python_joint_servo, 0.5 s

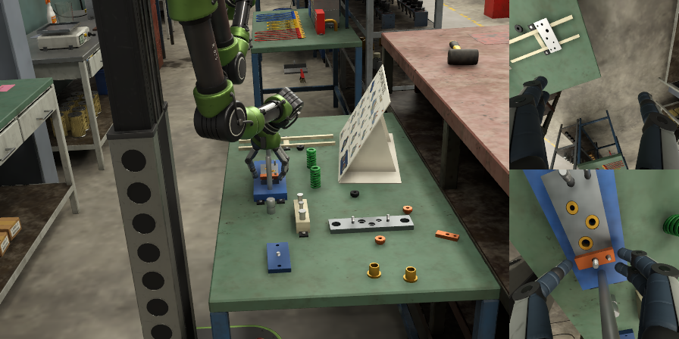R joints -60 5 80 37 -99 73, 217 143 56, 1 -3 -100, 98 -19 1, 63, tips 0 -41 146, 12 42 147, -12 38 146. L joints 74 8 129 -51 -113 -126, 100 619 365, -6 15 -99, -91 39 12, 126, tips 0 75 145, 12 -74 147, -12 -74 147. Torso joints 825. Base. Camera 249 -1501 822, -4 91 -41, 100 1 -6
right.servo_j([-1.049, 0.089, 1.398, 0.643, -1.729, 1.271])
right.gripper.move(0.063)
right.move_thumb(0.000, -0.041, 0.146)
right.move_index(0.012, 0.042, 0.147)
right.move_middle(-0.012, 0.038, 0.146)
left.servo_j([1.287, 0.142, 2.258, -0.882, -1.967, -2.197])
left.gripper.move(0.126)
left.move_thumb(0.000, 0.075, 0.145)
left.move_index(0.012, -0.074, 0.147)
left.move_middle(-0.012, -0.074, 0.147)
torso.move(0.825)
base.move(0.000, 0.000, 0.000)

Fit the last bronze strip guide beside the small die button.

right.servo_j([-1.033, 0.102, 1.474, 0.641, -1.840, 1.273])
right.gripper.move(0.072)
right.move_thumb(0.000, -0.045, 0.146)
right.move_index(0.012, 0.044, 0.147)
right.move_middle(-0.012, 0.044, 0.147)
